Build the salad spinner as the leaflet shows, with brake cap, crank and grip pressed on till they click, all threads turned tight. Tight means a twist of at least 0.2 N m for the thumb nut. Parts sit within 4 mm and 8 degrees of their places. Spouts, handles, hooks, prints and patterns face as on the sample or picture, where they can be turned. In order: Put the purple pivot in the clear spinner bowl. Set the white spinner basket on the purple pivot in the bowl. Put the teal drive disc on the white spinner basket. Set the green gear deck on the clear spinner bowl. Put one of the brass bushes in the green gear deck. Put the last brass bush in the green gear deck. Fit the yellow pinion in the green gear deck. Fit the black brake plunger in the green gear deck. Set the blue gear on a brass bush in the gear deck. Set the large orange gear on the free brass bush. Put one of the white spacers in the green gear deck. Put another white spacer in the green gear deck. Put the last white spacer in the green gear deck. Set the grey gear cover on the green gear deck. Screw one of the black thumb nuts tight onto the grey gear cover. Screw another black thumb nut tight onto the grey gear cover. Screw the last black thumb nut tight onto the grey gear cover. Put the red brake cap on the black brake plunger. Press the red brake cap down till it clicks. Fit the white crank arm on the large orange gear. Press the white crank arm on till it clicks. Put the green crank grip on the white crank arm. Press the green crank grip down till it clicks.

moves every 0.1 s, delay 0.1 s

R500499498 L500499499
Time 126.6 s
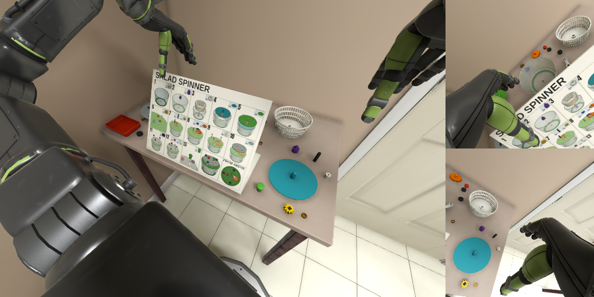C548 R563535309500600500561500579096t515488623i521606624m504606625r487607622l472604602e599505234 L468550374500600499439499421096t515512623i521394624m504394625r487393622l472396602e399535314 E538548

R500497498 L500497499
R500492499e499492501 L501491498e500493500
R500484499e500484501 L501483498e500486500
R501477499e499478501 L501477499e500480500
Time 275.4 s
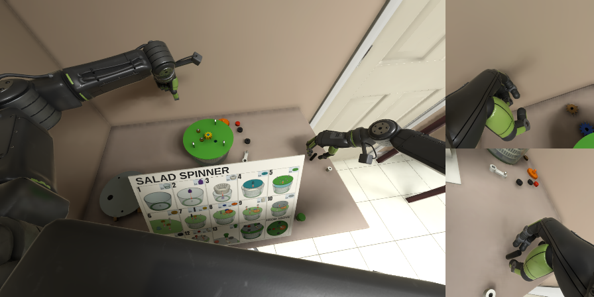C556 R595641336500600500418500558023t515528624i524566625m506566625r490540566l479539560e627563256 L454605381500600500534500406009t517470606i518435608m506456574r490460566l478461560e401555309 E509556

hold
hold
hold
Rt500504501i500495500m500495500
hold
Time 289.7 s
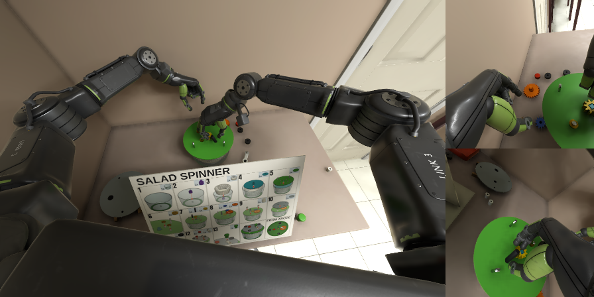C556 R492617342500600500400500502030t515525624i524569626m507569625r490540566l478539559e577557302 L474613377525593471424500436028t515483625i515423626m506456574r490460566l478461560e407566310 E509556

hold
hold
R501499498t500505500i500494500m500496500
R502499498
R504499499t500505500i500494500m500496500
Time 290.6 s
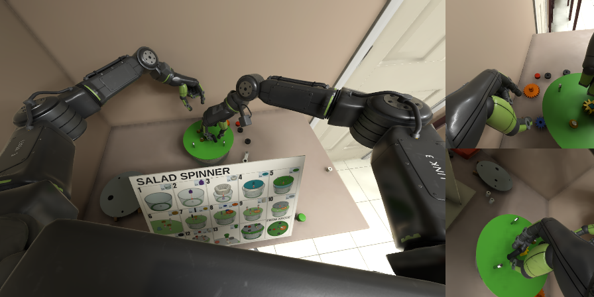C556 R494618342500600500400500502015t515532624i524561626m507562625r490540566l478539559e579558302 L473613377525593471424500436028t515483625i515423626m506456574r490460566l478461560e407566310 E509556

R503499498t500502500i500499500m500499500r500500499l501500500
Rt500505499i499498500m500498500r500500499l501500499
Rt500505499i500498500m500497500r500500497l501500497
Rt500497501i500502501m500500501r500500501l500500501
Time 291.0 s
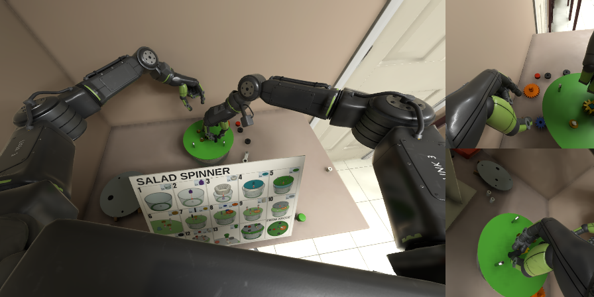C556 R495618342500600500400500502009t515536623i523559625m507561625r490540565l479539558e579558302 L473613377525593471424500436028t515483625i515423626m506456574r490460566l478461560e407566310 E509556

hold
Rt500495501l500500502
Rt500498500i500501500
Rt500493500i500507500m500506500
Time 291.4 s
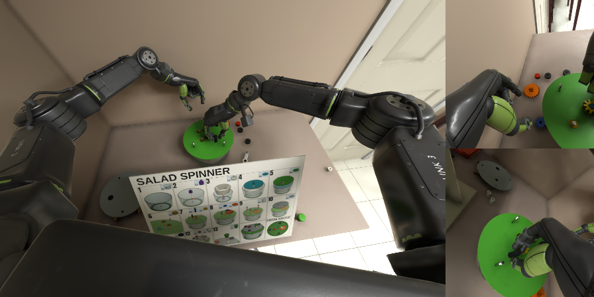C556 R495618342500600500400500502013t515532624i523561626m507561626r490540566l479539559e579558302 L473613377525593471424500436028t515483625i515423626m506456574r490460566l478461560e407566310 E509556

Rt500494500
hold
Rm500502500
hold
hold
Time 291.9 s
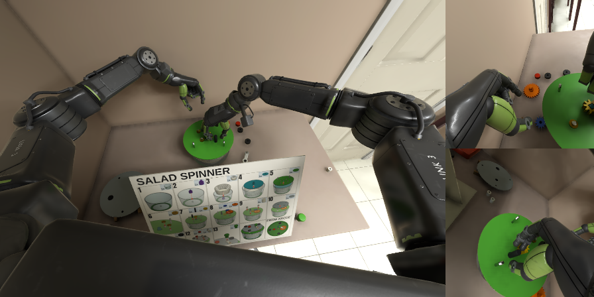C556 R495618342500600500400500502026t515526624i524567626m507567626r490540566l479539559e579558302 L473613377525593471424500436028t515483625i515423626m506456574r490460566l478461560e407566310 E509556

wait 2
R501497499
R501493499
R502486498
R507477497500502500500
R516472496500505500500
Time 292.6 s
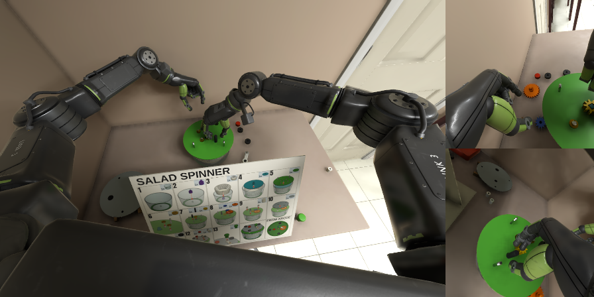C556 R495615342500600500400500502026t515526624i524567626m507567626r490540566l479539559e580557302 L473613377525593471424500436028t515483625i515423626m506456574r490460566l478461560e407566310 E509556

R529474495501509500500e528480490
R540480492500512500500e539481482
R548486490500514500500e544486476
R552492490500515500500e544491472
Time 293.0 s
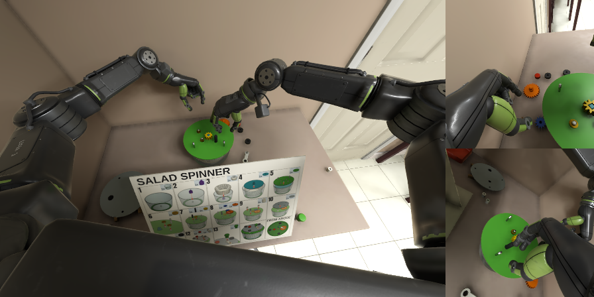C556 R506605340500600500401500514026t515526624i524567626m507567626r490540566l479539559e592549297 L474613377525593471424500436028t515483625i515423626m506456574r490460566l478461560e408567310 E509556

R553497490499515500500e540494470
R551500490499515500500e536496469
R549504490500515500500e534500467
R542504492500513500500e527501471
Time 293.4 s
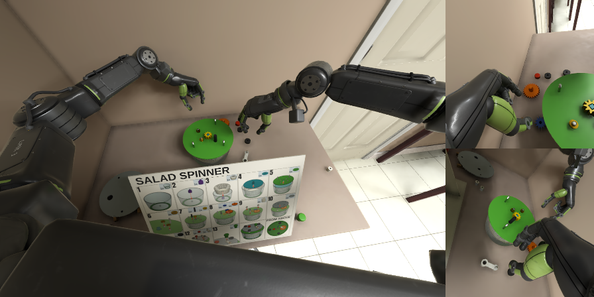C556 R528603336500600500407500536026t515526624i524567626m507567626r490540566l479539559e610545284 L473613377524593471424500436028t515483625i515423626m506456574r490460566l478461560e407566310 E509556

R530507493499509499500e517503480
R517505496500505499500e508501489
R507502498
R501499499500501500500
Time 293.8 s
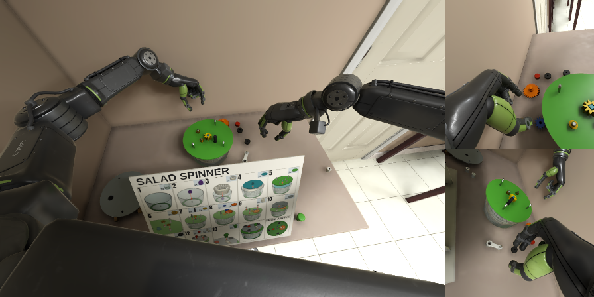C556 R542606334500600500413500549026t515526624i524567626m507567626r490540566l479539559e618545274 L473613377524593472424500436028t515483625i515423626m506456574r490460566l478461560e407566310 E509556

L500497499500500500500
hold
hold
hold
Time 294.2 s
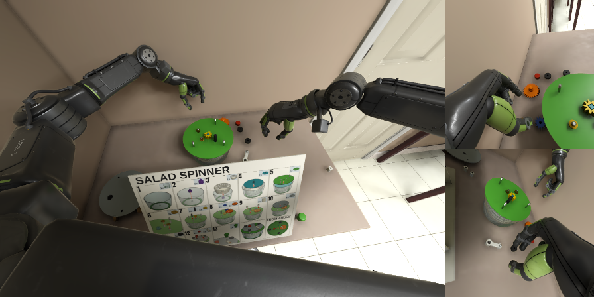C556 R542605334500600500413500550026t515526624i524567626m507567626r490540566l479539559e619545273 L473612377524593471424500435028t515483625i515423626m506456574r490460566l478461560e407566310 E509556

hold
hold
L500503498
R500500499 L501508497
L502517496
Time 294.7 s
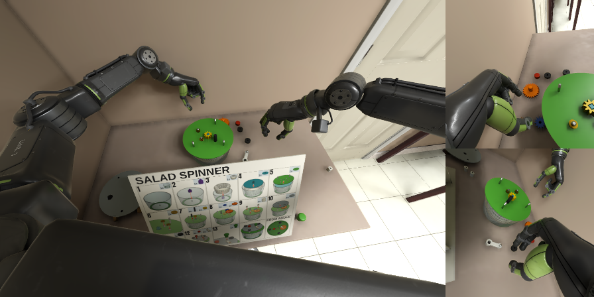C556 R542605334500600500413500550026t515526624i524567626m507567626r490540566l479539559e619545273 L473613377524593471424500435028t515483625i515423626m506456574r490460566l478461560e407566310 E509556

L502524496
L502530495
L502531494
L502532494
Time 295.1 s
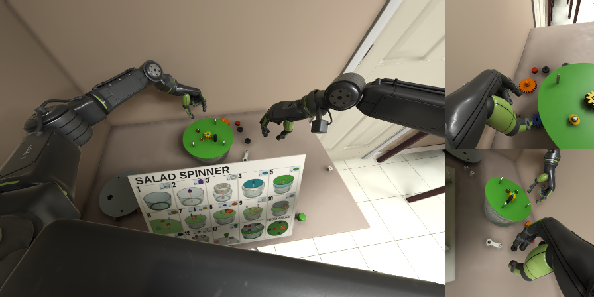C556 R542605334500600500413500550026t515526624i524567626m507567626r490540566l479539559e619545273 L474624375524593471424500436028t515483625i515423626m506456574r490460566l478461560e408571309 E509556

L502532494
L503531494
L502528494e507511499
L501521495
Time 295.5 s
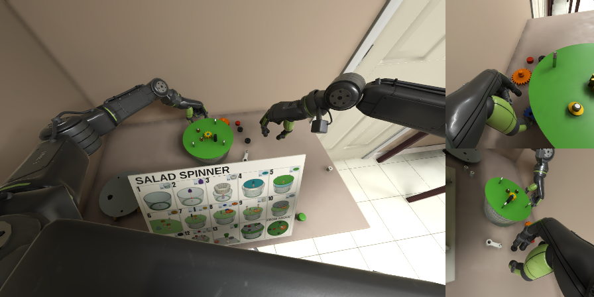C556 R542605334500600500413500550026t515526624i524567626m507567626r490540566l479539559e619545274 L475638373524593471424500436028t515483625i515423626m506456574r490460566l478461560e410578308 E509556

L501513497
L501506498
hold
hold
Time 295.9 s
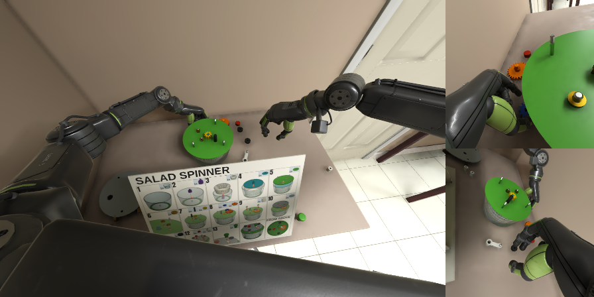C556 R542605334500600500413500550026t515526624i524567626m507567626r490540566l479539559e619545273 L476644372524593471424500435028t515483625i515423626m506456574r490460566l478461560e412581307 E509556

L500502499
L500507498
L501511497
L501512497
L501509498
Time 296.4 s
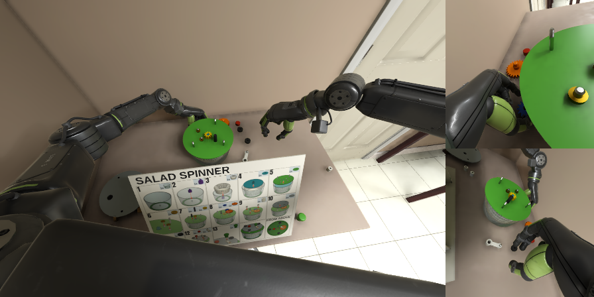C556 R542605334500600500413500550026t515526624i524567626m507567626r490540566l479539559e619545274 L476647372524593471424500435028t515483625i515423626m506456574r490460566l478461560e413583307 E509556

L500505498
hold
L500505497
Lt498499500
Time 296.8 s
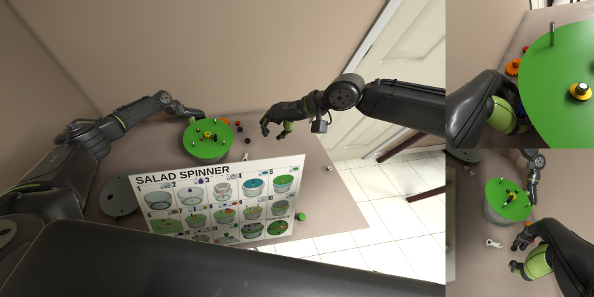C556 R542605334500600500413500550026t515526624i524567626m507567626r490540566l479539559e619545274 L476648373524593471424500435029t516484625i515423626m506456574r490460566l478461560e414583308 E509556

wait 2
L500503497
L500500497
L500494497t497498499i500499499
L499487498
L500482499t500499500
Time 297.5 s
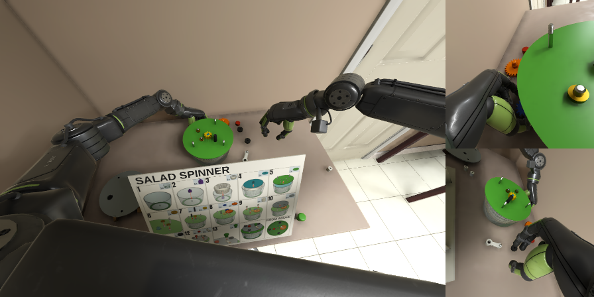C556 R542606334500600500413500550026t515526624i524567626m507567626r490540566l479539559e619545274 L476647372524593471424500435028t514482624i515423625m506456574r490460566l478461560e413583307 E509556

L500482498t501501501i500500501
L500487498t502501501
L500491499t501501500
R500499499
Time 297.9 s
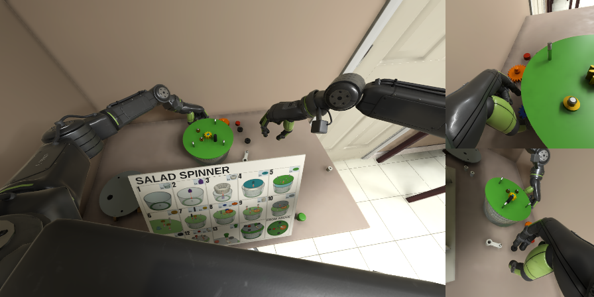C556 R542605334500600500413500550026t515526624i524567626m507567626r490540566l479539559e619545274 L476641372524593471424500435028t515483625i515423626m506456574r490460566l478461560e410580307 E509556

hold
hold
L500501498
L500505498
L500510498
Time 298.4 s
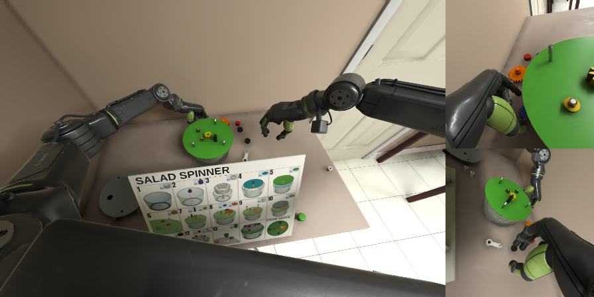C556 R542605334500600500413500550026t515526624i524567626m507567626r490540566l479539559e619545273 L476641372524593471424500435029t515483624i515423626m506456574r490460566l478461560e410580307 E509556

L500513498
L499513498e505504501
L499511499
L499506499
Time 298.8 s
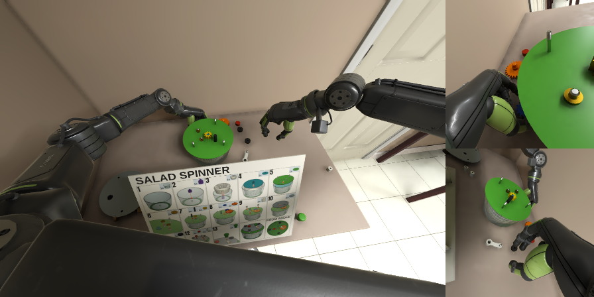C556 R542605334500600500413500550026t515526624i524567626m507567626r490540566l479539559e619545273 L476646371525593471424500435029t515483624i515423626m506456574r490460566l478461560e412582307 E509556

L501503499
hold
hold
hold
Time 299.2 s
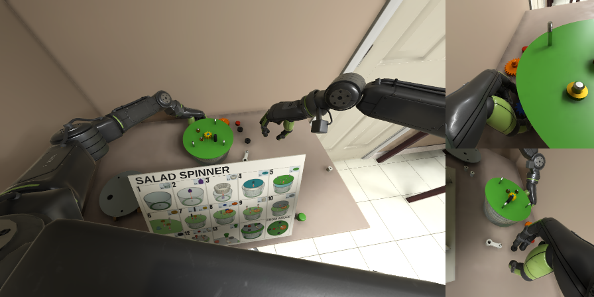C556 R542605334500600500413500550026t515526624i524567626m507567626r490540566l479539559e619545274 L476648372524593471424500435029t515484624i515423626m506456574r490460566l478461560e413583307 E509556

Lt500495500i500506499
L500499498
Li500506500
Lt500496500i500504500
L500498499t500496500i500504500
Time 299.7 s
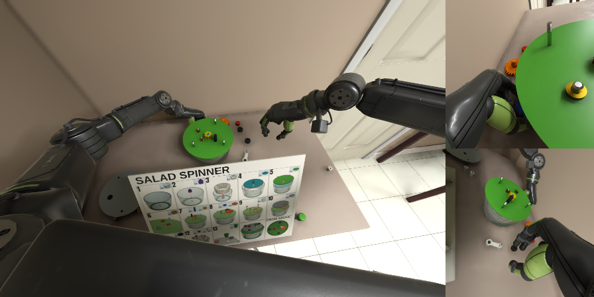C556 R542605334500600500413500550026t515526624i524567626m507567626r490540566l479539559e619545274 L476648372524593471424500435023t515480624i515428625m506456574r490460566l478461560e412583307 E509556

Lt500496500i500505500
Lt500496500
Lt500499500i500502500
L500499499t500496499i501504499m500500499r500500499l500500499
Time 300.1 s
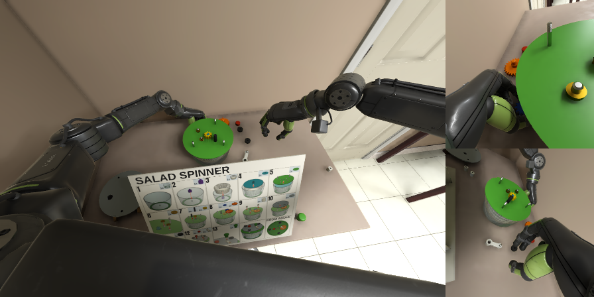C556 R542605334500600500413500550026t515526624i524567626m507567626r490540566l479539559e619545273 L476648372524593471424500435017t516477625i515432626m506456574r490460566l478461560e412583307 E509556

Lt500492498i501508498m500500497r500500497l501500497
L500498499t500489497i501510497
L500494499t500489498i501511497m500500497r500500497l501499497
L499488500m500500497r500500497
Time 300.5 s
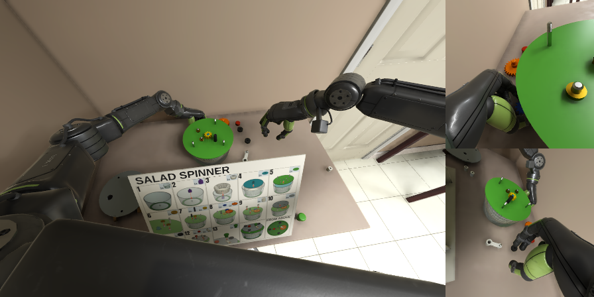C556 R542605334500600500413500550026t515526624i524567626m507567626r490540566l479539559e619545273 L476648372524593471424500435015t515475624i515434625m506456571r490460563l479461557e412583307 E509556

L498477502t501492498i501508498m500500497r500500497l500500498
L498465504t501494499i501505499m500500497r500500497l500500498
L497455506m500500497l500500498
L497450506m500500497r500499498l500499498e494476506
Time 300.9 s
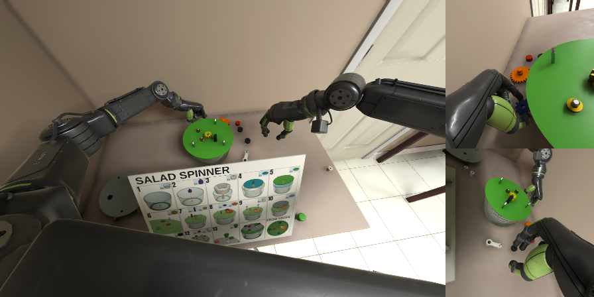C556 R542605334500600500413500550026t515526624i524567626m507567626r490540566l479539559e619545273 L475636373524593471424500435016t515476624i516434625m506456568r490460560l479460554e410579307 E509556

L497449506i500506499m500499498e495475506
L497450505500501500500e498477506
L498457502500504500500r499498499
L500465498500508500500
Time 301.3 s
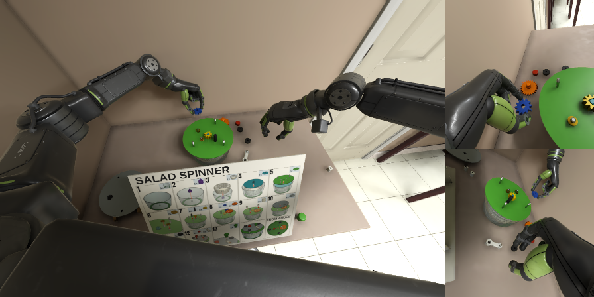C556 R542605334500600500413500550026t515526624i524567626m507567626r490540566l479539559e619545273 L474615376524593471423500436016t516476624i515433625m507455565r490459558l479459553e407569309 E509556

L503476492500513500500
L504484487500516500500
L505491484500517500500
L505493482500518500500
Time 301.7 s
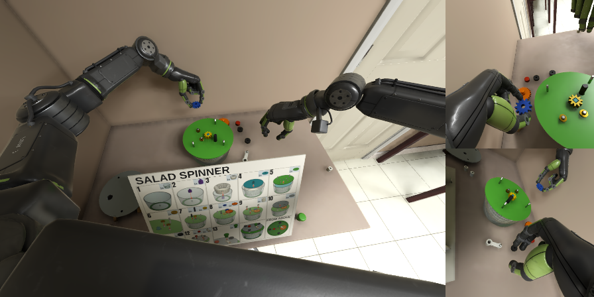C556 R542605334500600500413500550026t515526624i524567626m507567626r490540566l479539559e619545273 L474606372518593467412500453016t516475624i515433625m507455565r490458558l478459553e409565312 E509556

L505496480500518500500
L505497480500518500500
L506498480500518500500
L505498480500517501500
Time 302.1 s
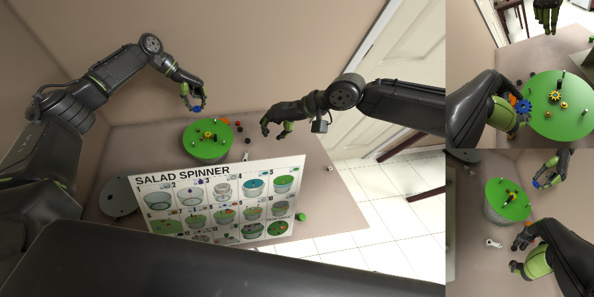C556 R542605334500600500413500550026t515526624i524567626m507567626r490540566l479539559e619545273 L476605364509593464402501478016t516475624i515433625m507455565r490458558l478459553e412565313 E509556

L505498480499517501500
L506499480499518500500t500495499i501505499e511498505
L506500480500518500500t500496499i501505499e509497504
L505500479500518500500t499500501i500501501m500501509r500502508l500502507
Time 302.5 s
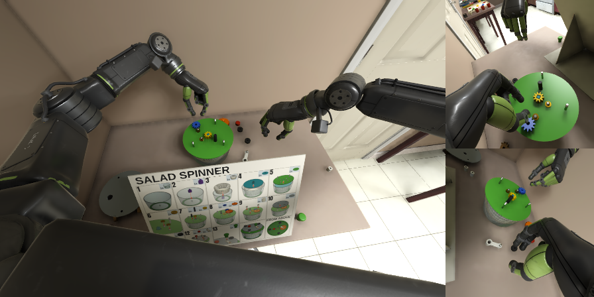C556 R542605334500600500413500550026t515526624i524567626m507567626r490540566l479539559e619545273 L478605356498593463400500504006t516469623i516440624m507455565r490458558l478459553e415564315 E509556

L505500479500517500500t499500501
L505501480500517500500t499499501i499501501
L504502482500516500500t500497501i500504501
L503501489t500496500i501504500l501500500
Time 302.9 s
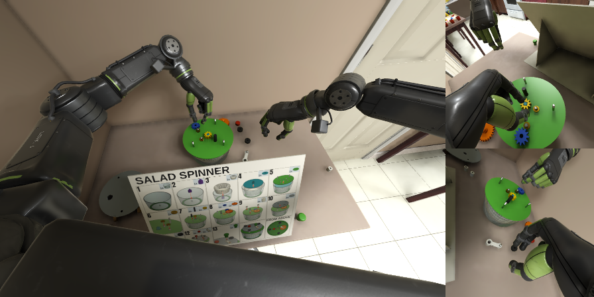C556 R542605334500600500413500550026t515526624i524567626m507567626r490540566l479539559e619545273 L480606348489593465405500530004t515468624i516441626m507456574r490460565l478461560e418565316 E509556

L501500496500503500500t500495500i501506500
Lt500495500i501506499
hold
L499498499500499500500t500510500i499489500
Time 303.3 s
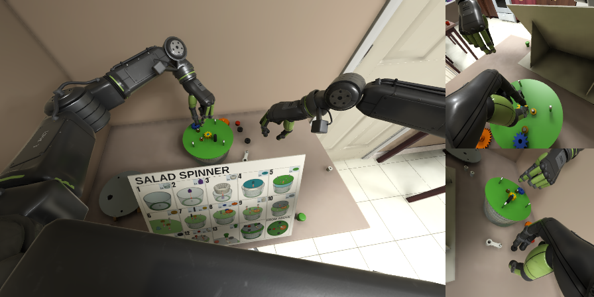C556 R542605334500600500413500550026t515526624i524567626m507567626r490540566l479539559e619545273 L480606346487593465406500535000t515462624i517448625m507456574r490460566l479461559e419565316 E509556

L498495498501497500500t500521500i498475500
L495492498502493499500
L490489498503488499500
L487488498504485499500
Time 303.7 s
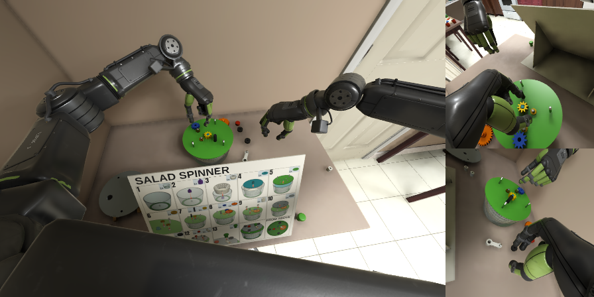C556 R542605334500600500413500550026t515526624i524567626m507567626r490540566l479539559e619545273 L479604346490594466404500528025t515481625i515426625m507456574r490460566l479461559e416565315 E509556

L485488498504484499500
L483489499504483499500
L483492502504483500500
L485495506504483500500
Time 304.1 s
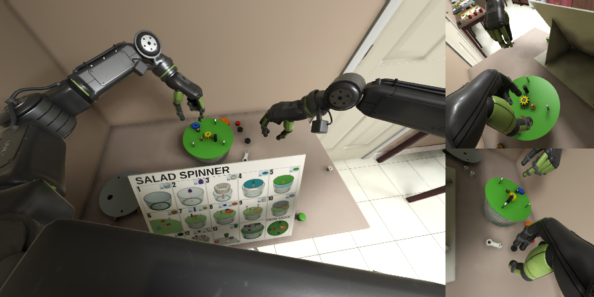C556 R542605334500600500413500550026t515526624i524567626m507567626r490540566l479539559e619545274 L473600347499596471400500504028t515483624i515424625m507456574r490460566l479461559e404564309 E509556

L490499509504483500500
L495503512504483500500
L500507513505483501500e492497494
L503509512505483501500
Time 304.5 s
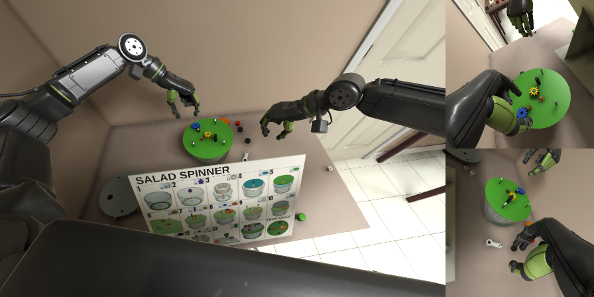C556 R542605334500600500413500550026t515526624i524567626m507567626r490540566l479539559e619545274 L470601352505597477402500479028t515483624i515424625m507456574r490460566l479461559e396563303 E509556

L505510511504483501500
L507511509504484501500
L507512508504484502500
L505511505503486502500
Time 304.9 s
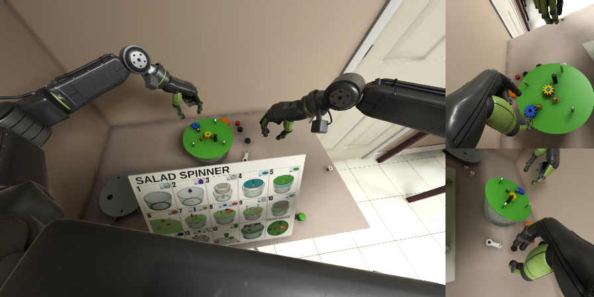C556 R542605334500600500413500550026t515526624i524567626m507567626r490540566l479539559e619545274 L472606357508598484411500455028t515483624i515424625m507456574r490460566l479461559e394563301 E509556

L503508503503490501500
L502504501502495500500
L501501499501498500500
hold
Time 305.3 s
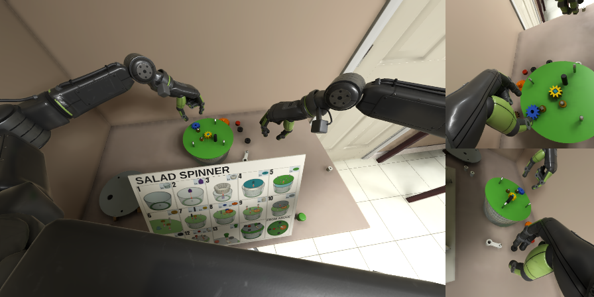C556 R542605334500600500413500550026t515526624i524567626m507567626r490540566l479539559e619545274 L473609359508599488417500444028t515483624i515424625m507456574r490460566l479461559e393564301 E509556

L500499499
hold
L501501499
L501507499
L500515499
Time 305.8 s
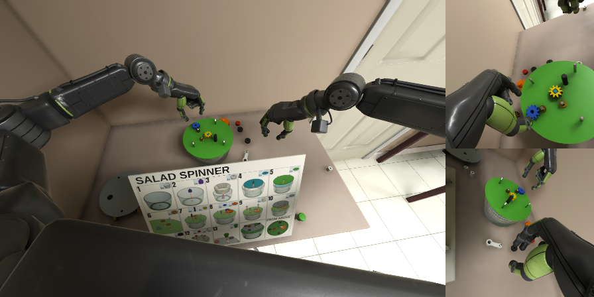C556 R542605334500600500413500550026t515526624i524567626m507567626r490540566l479539559e619545274 L473610359508599489417500444028t515483624i515424625m507456574r490460566l479461559e393564300 E509556

L500522499
L500524500500500501500
L500522500
L500515499
